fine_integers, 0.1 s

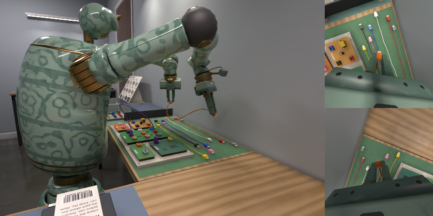R 541 -243 965, 19 -26 -95, -82 -57 0, 15. L 527 94 963, 17 27 -95, 85 -53 0, 15. Base. Camera 48 -824 1121, 41 89 -20, 91 -42 1
54086,-24324,96484,26233,-13758,4345,1486,52687,9434,96317,-25869,-14287,-4289,1487,0,0,0

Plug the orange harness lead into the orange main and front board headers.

50771,-22565,99316,28406,-11826,1985,0,49241,6965,99237,-28245,-12196,-1932,0,0,-1,-2
